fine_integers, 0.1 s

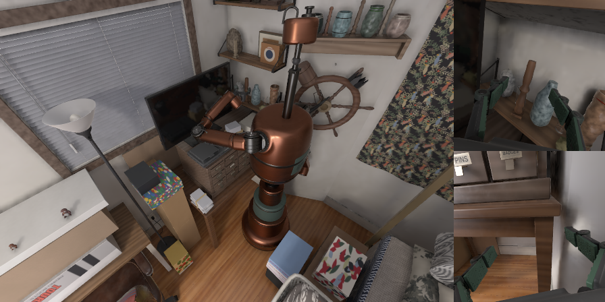R 162 -356 707, 98 14 -15, 17 -97 19, 138. L 514 -212 1475, 49 -86 -10, -87 -50 0, 90. Camera -500 924 2256, 54 -47 -70, -70 -71 -6
16242,-35568,70683,23296,3921,20240,13800,51411,-21153,147466,16745,-9744,15127,9020

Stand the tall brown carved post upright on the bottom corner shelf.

done
